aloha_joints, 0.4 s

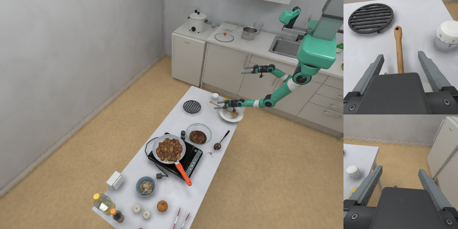R joints 0 -17 126 0 -44 0, 397 -200 261, 91 0 -42, 0 -100 -1, 80. L joints -3 11 53 -12 -9 13, 486 185 53, 82 0 -58, 0 -100 0, 75. Torso joints 382. Base. Camera 233 1466 1346, 34 -56 -76, -86 -52 0
[-0.047, 0.197, 0.918, -0.210, -0.166, 0.231, 0.94, 0.002, -0.295, 2.198, 0.004, -0.769, 0.001, 1.00, 0.382, 0.000, 0.000, 0.000]

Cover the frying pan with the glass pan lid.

[-0.044, 0.087, 1.217, -0.093, -0.353, 0.111, 0.94, 0.002, -0.294, 2.198, 0.005, -0.769, 0.001, 1.00, 0.382, 0.000, 0.000, 0.000]
